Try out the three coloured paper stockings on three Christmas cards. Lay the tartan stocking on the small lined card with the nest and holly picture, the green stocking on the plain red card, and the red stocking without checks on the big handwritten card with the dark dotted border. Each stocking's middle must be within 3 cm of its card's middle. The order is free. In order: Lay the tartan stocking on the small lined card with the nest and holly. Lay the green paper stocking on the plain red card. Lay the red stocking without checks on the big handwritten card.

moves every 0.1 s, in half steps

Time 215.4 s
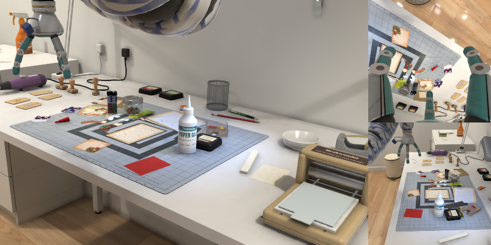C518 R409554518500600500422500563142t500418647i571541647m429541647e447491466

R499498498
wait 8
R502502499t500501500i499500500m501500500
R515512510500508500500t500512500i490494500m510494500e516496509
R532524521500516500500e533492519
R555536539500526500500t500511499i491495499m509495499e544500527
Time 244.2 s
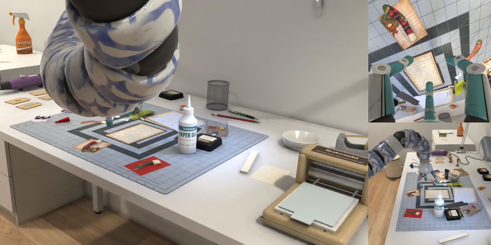C518 R448588524498599512498487599076t500454647i540523647m460523647e444529449

R426502587509486504500e539482565
R428502586508486502500e527486567
R430502585508486502500e514490572
R431498587510486502500e502484576
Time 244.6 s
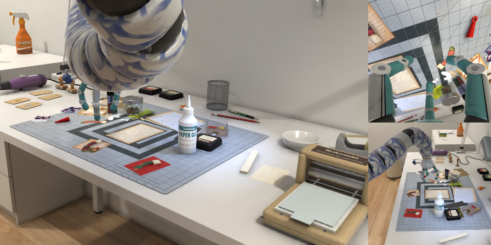C518 R436588539497599516489484598076t500454647i540523647m460523647e450525462

R433498586510488502500e495474571
R433498583510488502500e487464568
R436498580510486502500e479458566
R445494570510486502500e476452553
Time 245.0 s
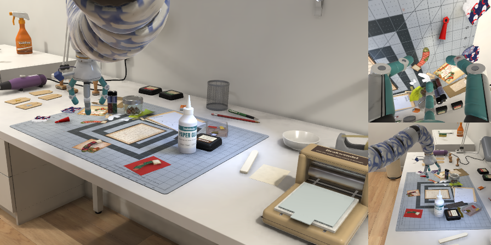C518 R425588554496598520482480596076t500454647i540523647m460523647e448519475

R454496554510486502500e482450543
R471496536
hold
hold
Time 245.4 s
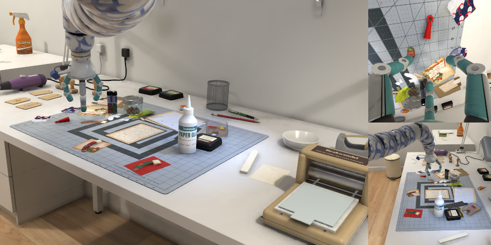C518 R421588560494597523477477594076t500454647i540523647m460523647e445511481

R499498498
hold
hold
R497496499503498501500
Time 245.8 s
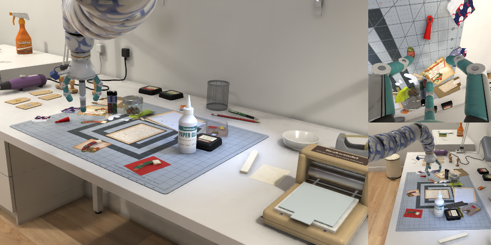C518 R420588560494597523477476594076t500454647i540523647m460523647e446512481

R496494500505498502500
hold
hold
hold
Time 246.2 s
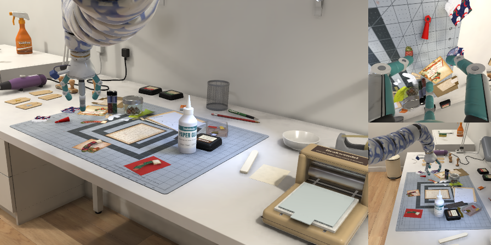C518 R420587560493596525476474594076t500454647i540523647m460523647e445514479

hold
hold
R499518498
R499536498
R499544498
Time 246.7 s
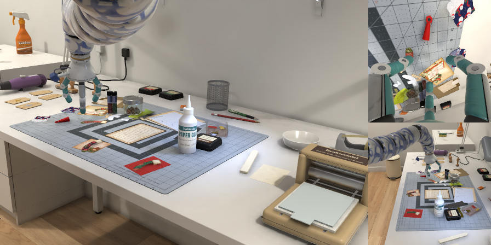C518 R420590560493597525476474594076t500454647i540523647m460523647e446514480

R499538498502500499500
R499530498
R498526496
R501514493
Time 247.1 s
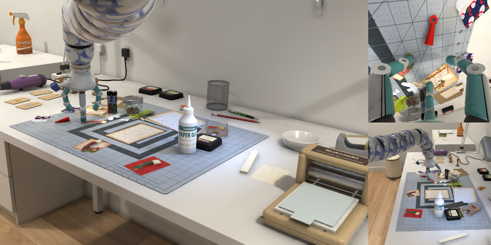C518 R420597560494597525476474594076t500454646i540523647m460523647e445515481

R503508485
R509506470e511550462
R516506458t500496501e515558451
R519504451t500494501e513556443
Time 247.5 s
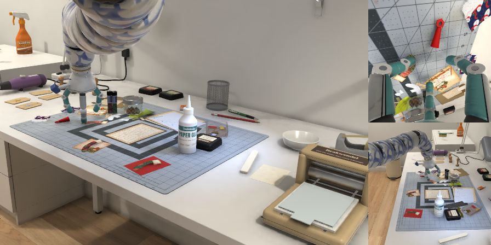C518 R421597556494597525476474594072t500459646i540523647m460523647e447521476

R516504458t500492502
R512504471t500491502
R505502484t500491501
R503488494t500490501
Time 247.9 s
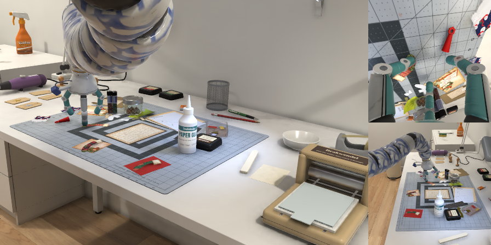C518 R423597551494597525476474594074t500457646i540523647m460523647e447527470

R503476496500502500500t500500496i495497495m505497495
R506474494496514502500t500510491i490494488m511494487
R514480492488528504500i489493487m511494487
R524486489484538504500t500512491i490494491m510495491
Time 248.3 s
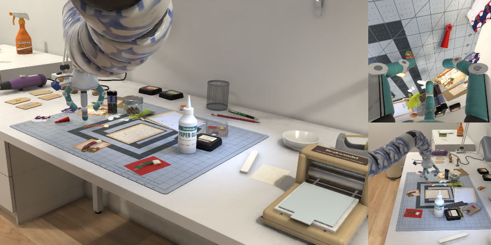C518 R425593550494597523483476596055t500462639i530517637m470517637e447525470

R533486489484542504500t500510493i491495496m508495496
R539486488484542504500i497498498m503498498
R542488485484542504500t500505498i496498499m504497499
R543494484485542501500t500503499
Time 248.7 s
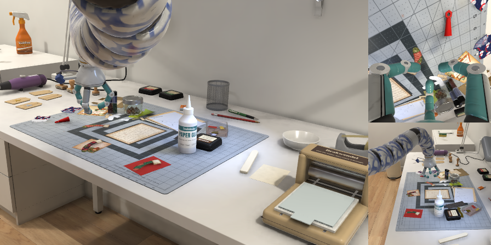C518 R431592548497599515508485599039t500472633i524514633m476513632e450522474

R543500484485542501500t500496503i497499499m502499499
R540506485484542500500t500499500i494497498m506497498
R538508486484542500500t500502499i499499500m501500500
R532508487486542499500t500507497i497498499m503498499
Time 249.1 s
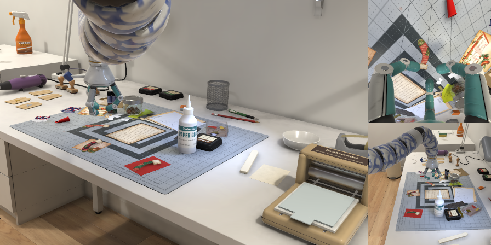C518 R438593546499600506533494594032t500472633i519511631m481511631e454520477

R525506491487540498500t500504499i502501501m498501501
R513500495490528498500
R508498498495516498500
hold
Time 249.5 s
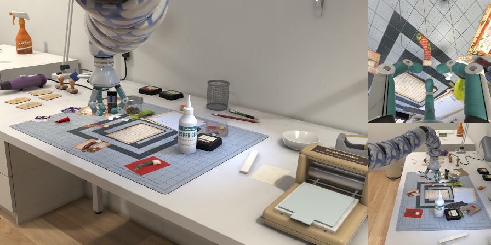C518 R442593545500600500550500587032t500476632i521512632m479512632e456516480

hold
hold
R500520496
R502538492500502500500
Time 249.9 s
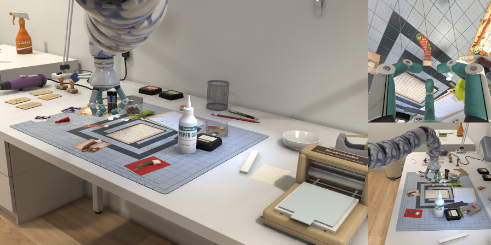C518 R442595544500600500550500586032t500476632i521512632m479512632e456516480

R504546491500504500500
R505540493500506500500
R503534496
R501530497
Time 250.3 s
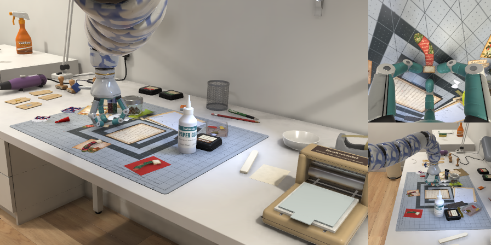C518 R442602543500600500553500585032t500476632i521512632m479512632e456520480

R501520497
hold
Rt500504501i496498501m504498501
hold
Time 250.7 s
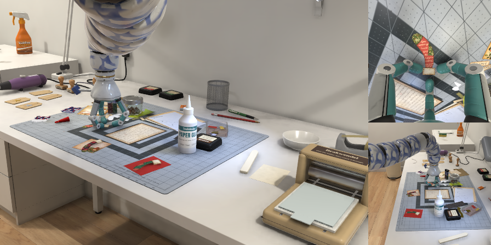C518 R442604543500600500553500585029t500478632i519511632m480511632e456521480

R501506497500500500500t500504501
Rt500503500i496498500m504498500
Rt500503500i496497500m504498500
Rt500503500
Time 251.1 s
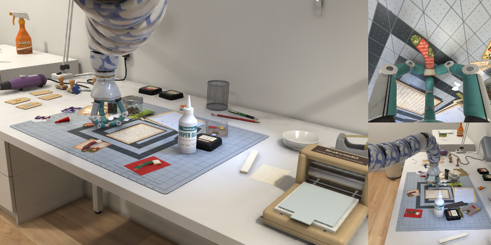C518 R442604544500600500553500585021t500481632i516510632m485509632e457521480

Rt500504500
Rt500500499i499499500m501499500
Rt500502499i496497498m504498498
Rt500502499
Rm504498498
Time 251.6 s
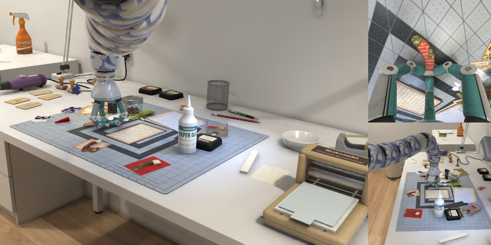C518 R442604544500600500553500585017t500482631i514508631m487507631e457521480

R500502496
R500500496
Ri497498499
R501498497t500502500
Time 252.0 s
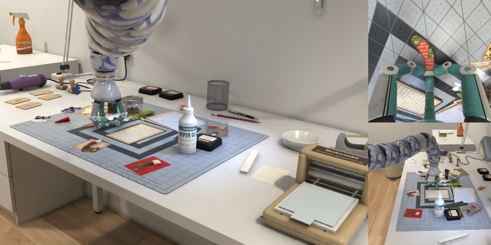C518 R442604544500600500553500585016t500483631i514508631m488507631e456521480

R501496497
R501494497
R501490497t500503499i496498498m504498498
R501486497
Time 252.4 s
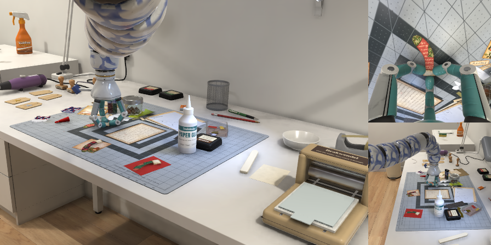C518 R442603543500600500553500585015t500483632i513508631m488507631e456521480

R499478498
R499470498m504498498
R498460501
R498458501m502498499
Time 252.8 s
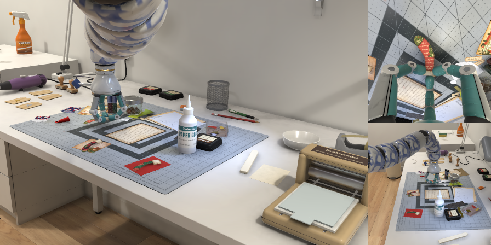C518 R442598543500600500553500585013t500483632i512508631m490506631e456520479

R499468498i498498499
Rt500502499i498498500m501499500
Ri499499500
Rt500501500m500500501
Ri499499500
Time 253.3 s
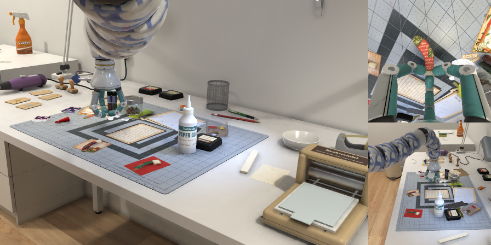C518 R442595543500600500553500585014t500483633i513508632m489506632e456519479

hold
Ri500499500
R516496492
R540492481
R569488468
R590490456
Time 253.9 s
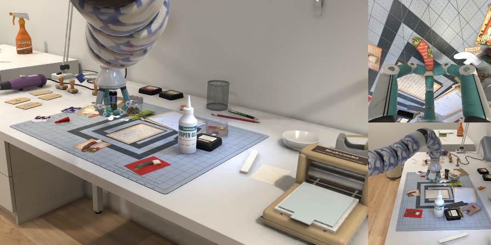C518 R448594541500600500553500585014t500483633i513508633m489506632e458523476

R596494455
R595506456
R586512461
R574516465
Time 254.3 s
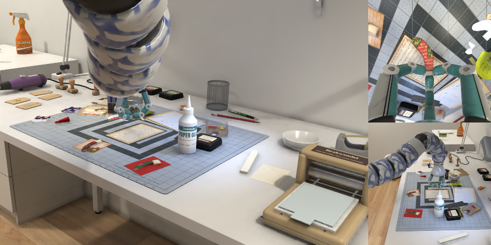C518 R464594534500600501553499585014t500483633i513508633m489506632e465532469

R561518470
R541522483e517504482
R522532490e514498488
R505534497500500500500e510500493
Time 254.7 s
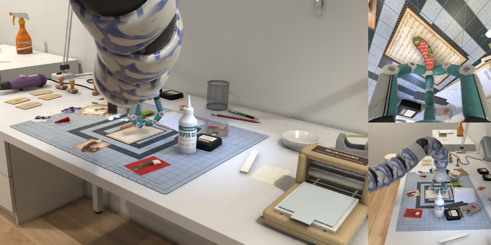C518 R472598530500600500553500585014t500483633i513508633m489506632e469534465

R501530497e509504495
R499520498e507502496
hold
hold
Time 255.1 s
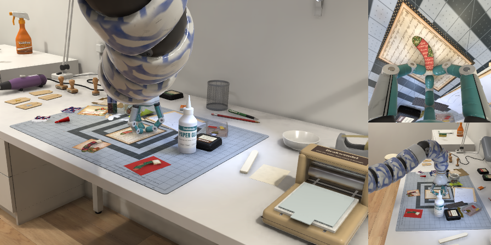C518 R472602530500600500553500585014t500483633i513508633m489506632e470535464

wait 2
Rt500499500i501500500m498501500
Rt500497500i503501500m495503500
Rt500496500i505502500m493504500
Rt500496500i505502500
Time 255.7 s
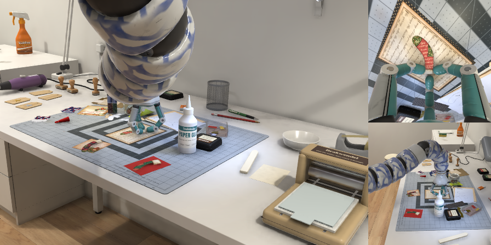C518 R473602530500600500553500585020t500481633i515509633m485508632e470535464

hold
hold
Rm499501500
R499498498t500497500i503502500m497502500e506490499
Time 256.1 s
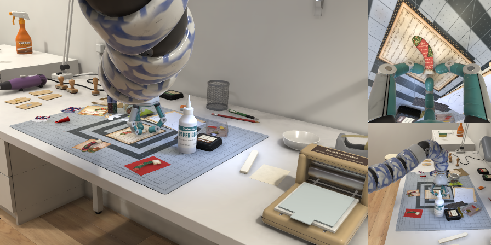C518 R472602530500600500553500585027t500478633i519510633m482510632e470535464

R499486498m497502500e507480501
R497472499e510468502
R488452499e510450502
R475434500e513432502
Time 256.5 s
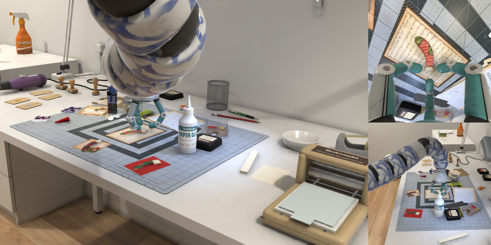C518 R471598530500600500553500585032t500476633i521512633m479512632e471530464

R455414501e507416505
R437400502
R423400500
R423404500
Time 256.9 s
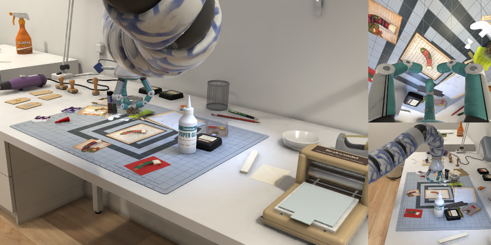C518 R461581530500600500553500585033t500476633i521512633m479512632e469516465

R435418501
R446436501
R466462500
hold
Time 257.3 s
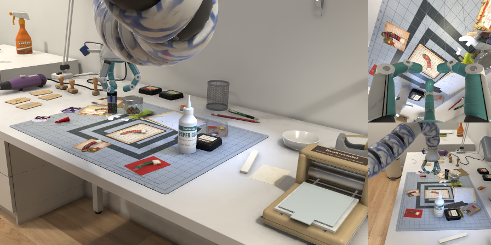C518 R453571531500600500553500585033t500476633i521512633m479512632e464509466

hold
R499498498
hold
hold
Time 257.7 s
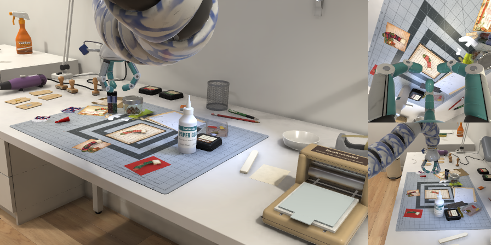C518 R452571531500600500553500585033t500476633i521512633m479512632e463509467

hold
hold
hold
hold
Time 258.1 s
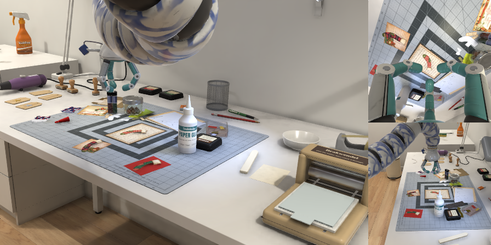C518 R452571531500600500553500585033t500476633i521512633m479512632e463509467

done
